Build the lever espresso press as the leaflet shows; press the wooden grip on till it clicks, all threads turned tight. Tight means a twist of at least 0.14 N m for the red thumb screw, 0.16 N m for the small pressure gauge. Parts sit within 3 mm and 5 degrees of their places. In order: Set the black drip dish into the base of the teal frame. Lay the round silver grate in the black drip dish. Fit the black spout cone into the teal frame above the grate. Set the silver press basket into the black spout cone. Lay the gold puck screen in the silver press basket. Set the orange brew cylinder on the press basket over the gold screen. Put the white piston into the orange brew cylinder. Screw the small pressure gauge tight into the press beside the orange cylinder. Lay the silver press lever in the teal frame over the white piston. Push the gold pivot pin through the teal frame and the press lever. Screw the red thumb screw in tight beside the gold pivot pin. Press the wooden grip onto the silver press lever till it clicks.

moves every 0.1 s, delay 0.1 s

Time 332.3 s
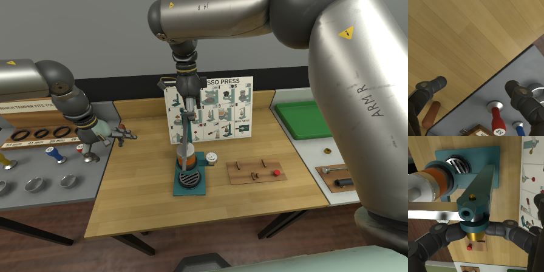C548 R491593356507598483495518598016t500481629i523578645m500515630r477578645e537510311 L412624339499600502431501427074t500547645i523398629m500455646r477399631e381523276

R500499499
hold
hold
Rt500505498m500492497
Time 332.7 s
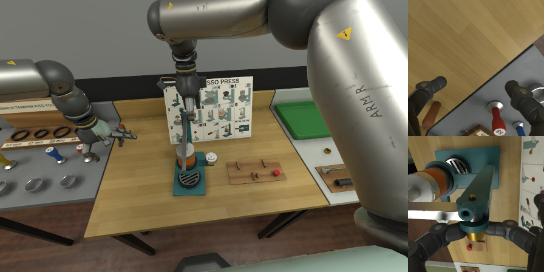C548 R491593356507598483495518598016t500481629i523578645m500515630r477578645e536510311 L412624339499600502431501427074t500547645i523398629m500455646r477399631e381523276

R500500498500501500500t500502499m500497499
Rt500499500m500500499
R501498498500499500500m500500499
R502491498t500499500m500501500
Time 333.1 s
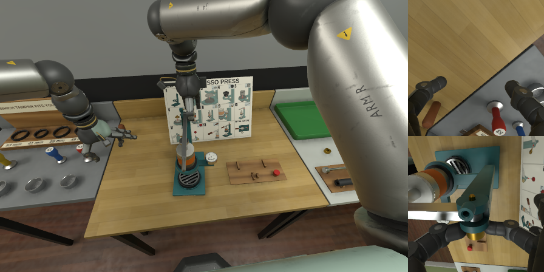C548 R491593356506598483496518598019t500480629i523578645m500517630r477578645e536510311 L412624339499600502431501427074t500547645i523398629m500455646r477399631e381523276

R504484498t500499500m500501500
R506481499t500497500m500503500e495490492
R507484499t500494500i500508496m500507500r500508496
R505491498i500514492r500516491
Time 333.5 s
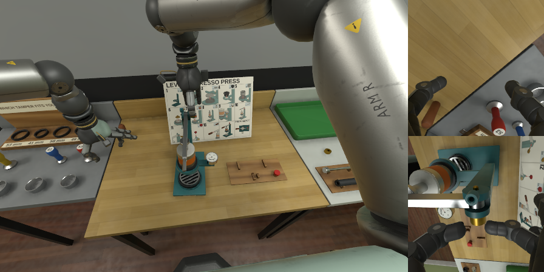C548 R493587357507598483495518598022t500479629i523578645m500518630r477578645e536507309 L412624339499600502432501427074t500547645i523398629m500455646r477399631e381523276

Ri500514492r500517490
Ri500513491r500516489
Ri500512492m500501500
Rt500499501i500509493m500501501r500507495
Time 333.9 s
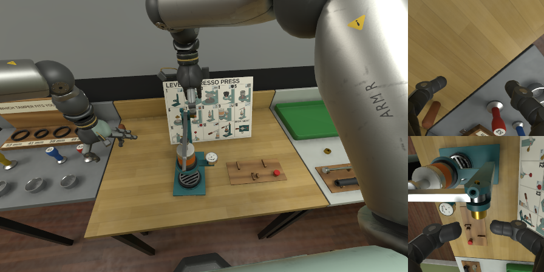C548 R493586356507598483495518598032t500474629i523594636m500524630r477597634e536505308 L412624339499600502431501427074t500547645i523398629m500455646r477399631e381523276

Rt500494507i500502499m500506506r500500501
Rt500480516i500490507m500521515r500489508
Rt500467517i500480513m500538516r500479514
Rt500459510i500477513m500542509r500478513
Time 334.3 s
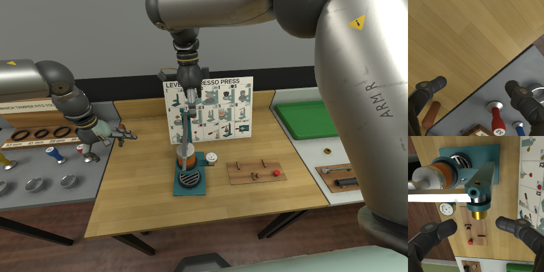C548 R493586356507598483495518598056t500463639i523594636m500537641r477594636e536505308 L412624339499600502431501427074t500547645i523398629m500455646r477399631e381523276

Rt500469503r500483508
Rt500480498i500491504m500514499
hold
hold
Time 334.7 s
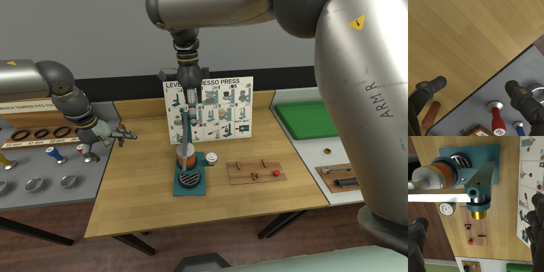C548 R493586356507598483495518598126t500427646i523575646m500573647r477574646e536505308 L412624339499600502431501427074t500547645i523398629m500455646r477399631e381523276

R509499503500492502500t500501499i500497500m500498500r500498500
R518498509500482504500t500505500i500494500m500494500r500494500
R525498512502473506500t500508500i500492500m500492500r500491500
R528498512504467508500t500510500i500491500m500490500r500490500
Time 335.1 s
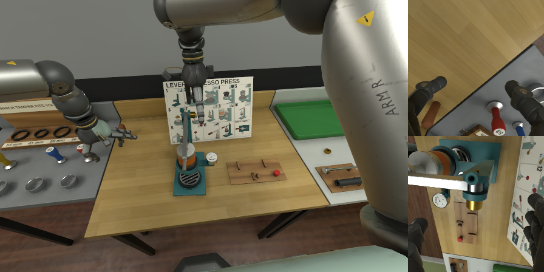C548 R497586359506599484477517596123t500429645i523570647m500570647r477570647e538504308 L412624339499600502431501427074t500547645i523398629m500455646r477399631e381523276

R529497509506464508500t500510500i500490500m500490500r500490500
R527496505508464508500t500508500i500489500m500489500r500490500e541491500
R526496502509463507500t500506500i500489500m500490500r500489500e546494499
R525496501510464505500t500506500i500489500m500490500r500489500e546498499
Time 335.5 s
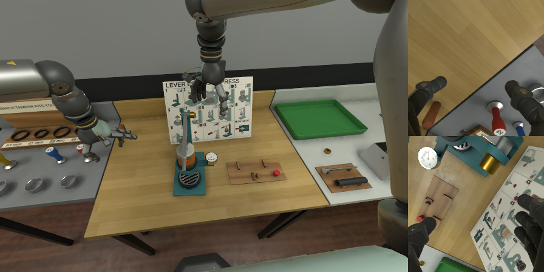C548 R508585364500600496429503571100t500439646i523557647m500557647r477557647e554499307 L412624339499600502431501427074t500547645i523398629m500455646r477399631e381523276

R524497499511464504500t500506499i500489499m500490499r500488500e545499496
R525497496511464503500t500507499i500489499m500490499r500488500e545501494
R525497493511464501500t500508499i500489500m500489500r500488500e542500490
R525498492512464500500t500509500i500489500m500489500r500488500e542504490
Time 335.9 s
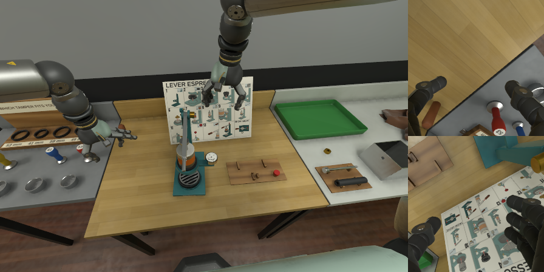C548 R519584364494599510403492524081t500446645i523544646m500545646r477543647e576498305 L412625339499600502431501427074t500547645i523398629m500455646r477399631e381524276

R524499491512464498500t500510500i500488500m500488500r500488500e540504488
R524500489511465497500t500510500i500488500m500488500r500490500e538507488
R524501488511464496500t500510500i500495500m500495500r500495500e537510487
R524503487511465494500t500510500i500495500m500495500r500496500e535511487
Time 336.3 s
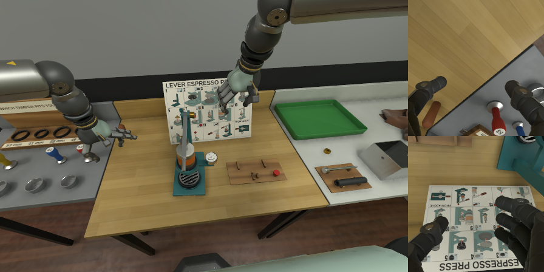C548 R529584360488597523405496469058t500456645i523531646m500532647r477530647e594499299 L412624339499600502431501427074t500547645i523398629m500455646r477399631e381523276

R524503486511464493500t500511500m500497500e534515488
R524504485510464492500t500508500i500500501m500499500r500499500e532515487
R523507485509465490500t500503500i500497500m500497500r500497500e528515487
R523508485509465489500t500501500i500499500m500499500r500499500e527519489
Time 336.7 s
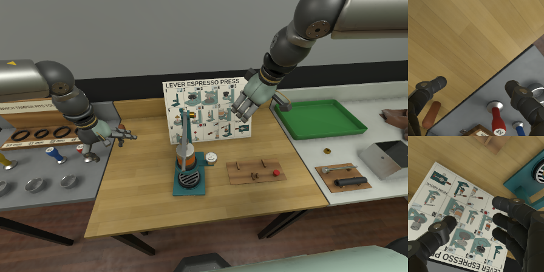C548 R539586355484594531434513426045t500466645i523529647m500529647r477528647e610505293 L412624339499600502431501427074t500547645i523398629m500455646r477399631e380524276

R523509485508464489500t500504500e525518488
R523511484506465488500i500498500m500499500r500499500
R523513484505464487500t500508498i500496499m500496499r500497499
R522515484505465487500t500502500i500501500m500499500r500501500e519521491
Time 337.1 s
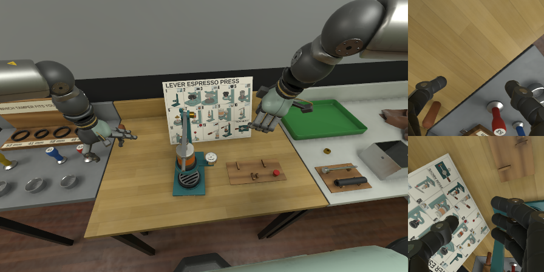C548 R549590349484593533484530406041t500469645i523527647m500528647r477526647e621512287 L412625339499600502431501427074t500547645i523398629m500455646r477399631e380524276

R522517484504465487500i500501500m500501500
R522519486502464487500
R521521487501464487500
R520524486500464487500
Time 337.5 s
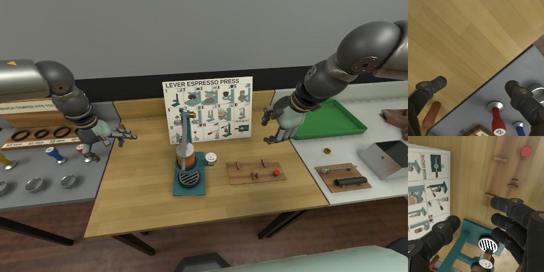C548 R558598343486595529539532414039t500471645i523527646m500527646r477527647e629520282 L412624339499600502431501427074t500547645i523398629m500455646r477399631e380524276

R520526487499464488500
R519527489498464488500
R518529490497464489500
R517530491496464490500
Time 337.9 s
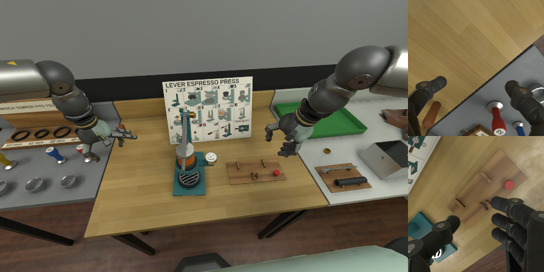C548 R567610338490597520582520447039t500470645i523527646m500528646r477527647e632526281 L412624339499600502431501427074t500547645i523398629m500455646r477399631e380524276

R517532493496463491500
R516534494495462491500e497515513
R514534496495463493500
R512534497495463494500
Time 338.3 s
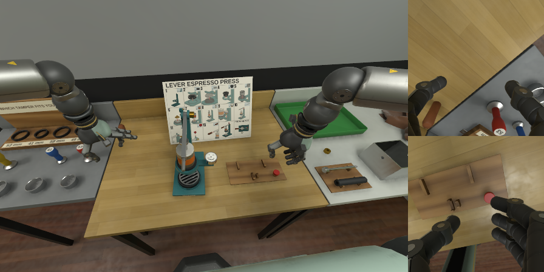C548 R574625336496600509600505498039t500470645i523527646m500528646r477527647e632532284 L412624339499600502431501427074t500547645i523398629m500455646r477399631e380524276

R510530499496464495500e493511515
R508526499496466497500
R504517499497473499500
R502509499499481499500
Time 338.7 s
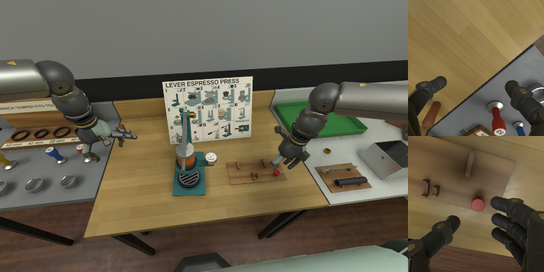C548 R578638335499600500588500547039t500470645i523527646m500528646r477527647e630537289 L412624339499600502431501427074t500547645i523398629m500455646r477399631e380523276

R501503498500490499500
R500500498
hold
hold
hold
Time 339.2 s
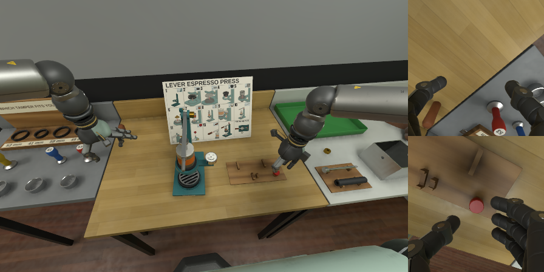C548 R579639335500600500582500558039t500470645i523527646m500528646r477527647e629537291 L412624339499600502431501427074t500547645i523398629m500455646r477399631e380523276

R499499499
R498499499
R498499499
hold
hold
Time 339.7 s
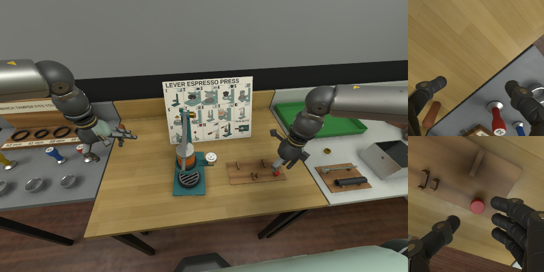C548 R578639335500600500582500558039t500470645i523527646m500528646r477527647e629537291 L412624339499600502431501427074t500547645i523398629m500455646r477399631e380523276

R502509499e502508501
R504519499500500501500t500502500i500499500m500499500r500498500e503516501
R503523499t500505500i500496500m500496500r500496500e501516503
R501521500t500504499i500498500m500499500r500498500e497514506
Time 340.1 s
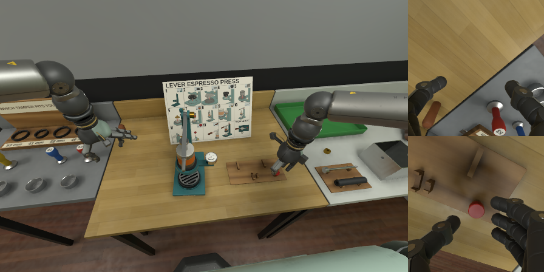C548 R579645335500600499582501558038t500471645i523526646m500527646r477527647e629541291 L412625339499600502431501427074t500547645i523398629m500455646r477399631e380524276

R500516500t500501500e499511504
R500510499501500500500t500502500i500499500m500498500r500498500e498509503
Rt500505499i500498500e500505501
R500501498t500501500i500499500m500499500r500499500
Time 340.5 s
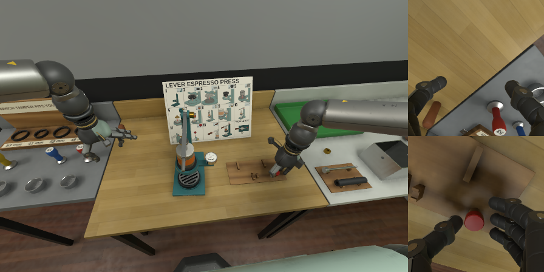C548 R579651336500600500582500558033t500474645i523524646m500525646r477524647e629545292 L412624339499600502431501427074t500547645i523398629m500455646r477399631e380523276

Rt500501500
Rt500501500i500499500m500499500r500499500
Rt500504500i500496500m500496500r500495500
hold
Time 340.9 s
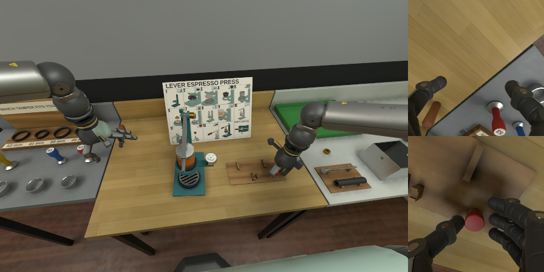C548 R579652336499600500582500558030t500476645i523523646m500524646r477523646e629547292 L412625339499600502431501427074t500547645i523398629m500455646r477399631e380524276

Rt500504500i500496500m500496500r500495500
Rt500499500i500496500m500496500r500495500
Ri500496500m500496500
Ri500496500m500496500
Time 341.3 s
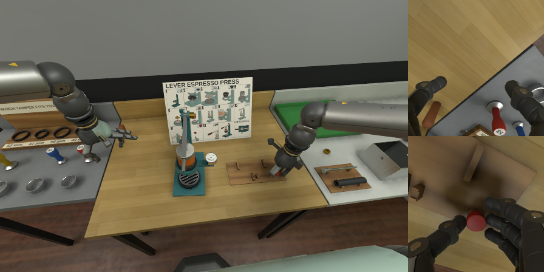C548 R579652336499600500582500558023t500479645i523518646m500520646r477517647e629547292 L412625339499600502431501427074t500547645i523398629m500455646r477399631e380524277

Rt500505499i500499500m500499500
Rt500510497i500498499m500498499r500497499
Rt500514495i500497498m500496498r500495498
Rt500512496m500494497
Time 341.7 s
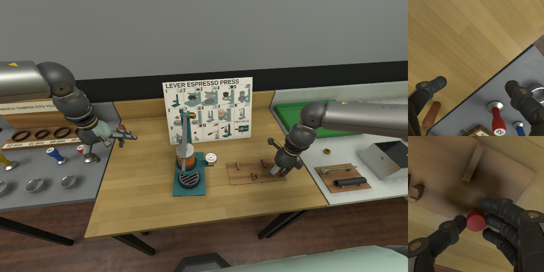C548 R579652336499600500582500558021t500481644i523515646m500520647r477514646e629547292 L412625339499600502431501427074t500547645i523398629m500455646r477399631e380524276

Rt500509497i500497499m500490497r500496499
Rt500507498m500488496
Ri500498500
Rm500487496
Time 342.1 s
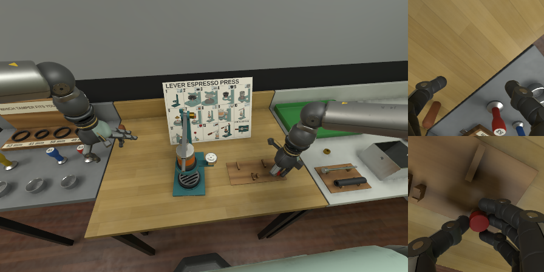C548 R579652336499600500582500558020t500484643i523512644m500521647r477510645e629547292 L412625339499600502431501427074t500547645i523398629m500455646r477399631e380524276

R500497499
R500491499i500499500
R499483500
R494480502
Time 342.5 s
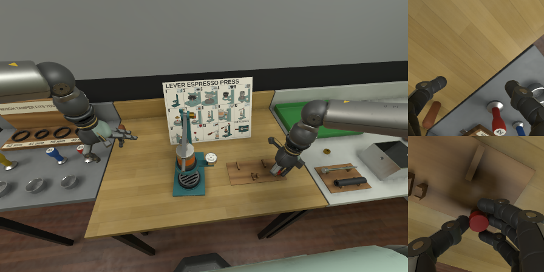C548 R579650336499600500582500558019t500484643i523511645m500521647r477509645e630546292 L412625339499600502431501427074t500547645i523398629m500455646r477399631e380524276

R487479506
R476472512500501500500
R466465517500502500500
R460459518501502501500e472477524
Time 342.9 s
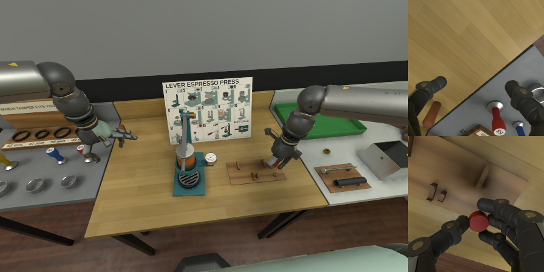C548 R572639340499600501582500557019t500484643i523511644m500521647r477509645e627542295 L412625339499600502431501427074t500547645i523398629m500455646r477399631e380524277

R457456516501502501500e468467522
R458454513501502501500e467464518
R458452511501502501500e464461515
R458453508500502501500e465465512
